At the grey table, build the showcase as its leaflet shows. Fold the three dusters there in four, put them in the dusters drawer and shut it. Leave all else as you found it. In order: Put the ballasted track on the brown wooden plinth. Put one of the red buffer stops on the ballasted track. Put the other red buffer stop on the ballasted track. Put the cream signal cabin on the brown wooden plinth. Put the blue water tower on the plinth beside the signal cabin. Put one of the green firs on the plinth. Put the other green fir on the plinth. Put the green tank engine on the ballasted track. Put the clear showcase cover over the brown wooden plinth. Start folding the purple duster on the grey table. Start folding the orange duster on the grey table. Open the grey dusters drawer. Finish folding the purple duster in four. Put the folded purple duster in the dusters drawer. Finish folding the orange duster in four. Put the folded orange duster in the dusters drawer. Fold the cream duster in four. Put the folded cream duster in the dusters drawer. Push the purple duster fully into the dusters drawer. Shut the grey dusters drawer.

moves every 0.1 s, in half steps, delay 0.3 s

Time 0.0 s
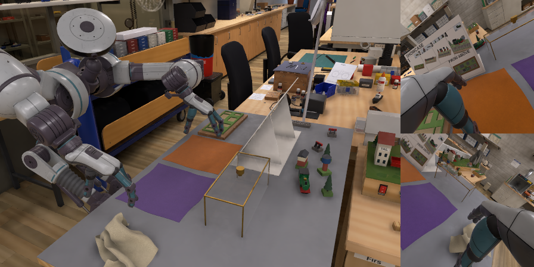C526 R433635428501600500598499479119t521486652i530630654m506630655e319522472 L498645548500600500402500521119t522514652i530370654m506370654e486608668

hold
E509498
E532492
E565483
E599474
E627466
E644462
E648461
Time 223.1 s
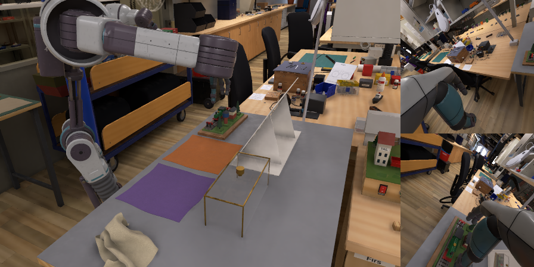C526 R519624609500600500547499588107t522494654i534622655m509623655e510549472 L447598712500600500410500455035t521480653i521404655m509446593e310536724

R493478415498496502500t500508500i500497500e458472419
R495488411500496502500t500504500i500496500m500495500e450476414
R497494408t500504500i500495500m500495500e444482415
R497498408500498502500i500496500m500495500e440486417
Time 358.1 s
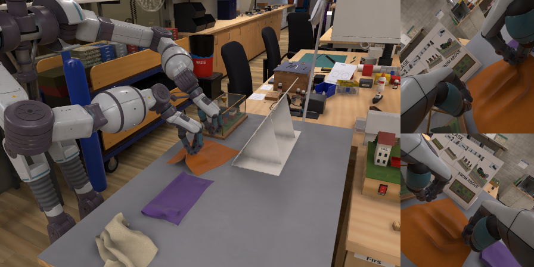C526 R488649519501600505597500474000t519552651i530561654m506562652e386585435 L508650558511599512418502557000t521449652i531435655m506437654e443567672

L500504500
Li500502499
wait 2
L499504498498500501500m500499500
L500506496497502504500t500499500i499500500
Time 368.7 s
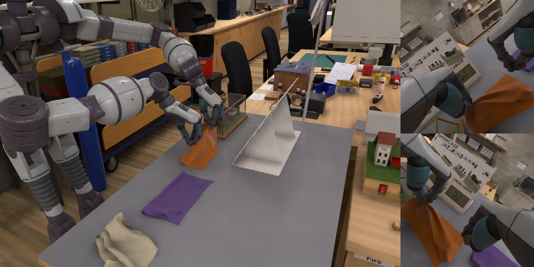C526 R487635515502600505597499474000t519552651i530561654m506563652e386577430 L507636554500600500420501560000t520455654i528436655m505435655e443560675

R500482496t502502500i500498499m500501501 L500480500
R499492498t502497501i500501500m500503501
hold
R500500500m500501501
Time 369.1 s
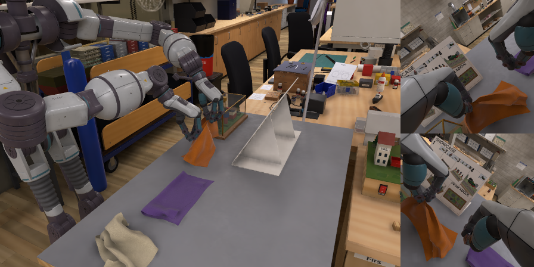C526 R487630514502600505597500474000t519552651i530563654m506564653e385575429 L507631554500600500420500560000t520455654i528436655m505435655e443559676

Rt501499500 L500500500
Ri500499500
hold
Rt502506498i500495498m500498499
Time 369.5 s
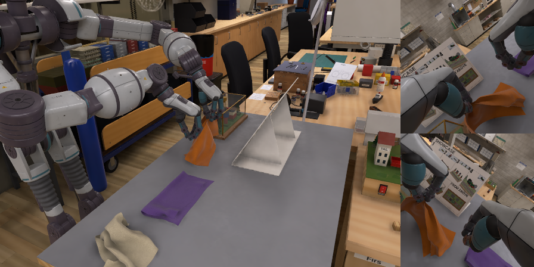C526 R487630514501600505597500474000t520550652i530564654m506566654e386575429 L507631554500600500420500560000t520455654i528436655m505435655e443559676

Rt502513496i499490496m500496498
Rt502512496i499492497
Rt501503499i499497499m500500499
R501502502t501499500i500499499m500501500
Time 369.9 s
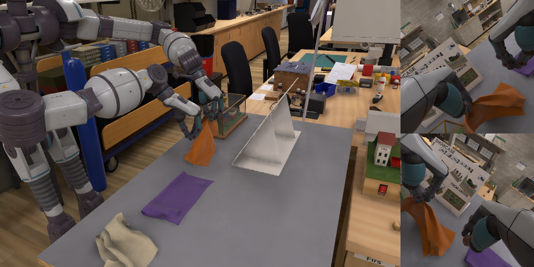C526 R487630514501600505597500474000t520551651i531563654m506564654e386575429 L507631554500600500420500560000t520455654i528436655m505435655e443559676

R499508507t501497501i500502500m500503501
R497514512t501495501i500506501m500504501
R496522520498502501500t501491501i501512501m500509501
R496528524t501495501i500506500m500504500
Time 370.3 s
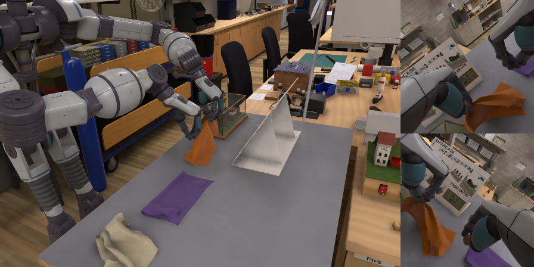C526 R487630514501600505597500474000t520550651i531564654m506565653e386576429 L507631554500600500420500560000t520455654i528436655m505435655e443559676

R494532529498504501500t500494501i500506500m500506500e512514521
R494534529t500497500i499502500m500503500
R495532531498506501500t500495500i499505500m500506500
R494536529498508501500t501493500i500507500m500508500
